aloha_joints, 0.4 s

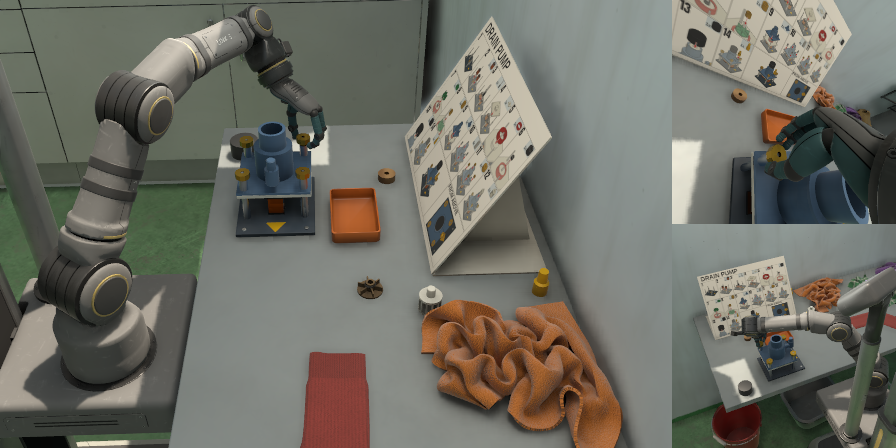R joints -54 29 10 69 -41 91 105, 379 352 109, 0 0 -100, 77 -63 0, 28, tips 11 16 105, 18 58 105, 3 56 105. Torso joints 374. Base. Camera 410 -754 809, 1 77 -63, 100 -3 -1
[-0.940, 0.507, 0.178, 1.212, -0.714, 1.587, 1.837, 0.35, 0.011, 0.016, 0.105, 0.018, 0.058, 0.105, 0.003, 0.056, 0.105, 0.374, 0.000, 0.000, 0.000]

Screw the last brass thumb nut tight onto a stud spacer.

[-0.886, 0.502, 0.159, 1.220, -0.715, 1.541, 1.784, 0.29, 0.012, 0.022, 0.104, 0.018, 0.057, 0.105, 0.003, 0.056, 0.105, 0.374, 0.000, 0.000, 0.000]
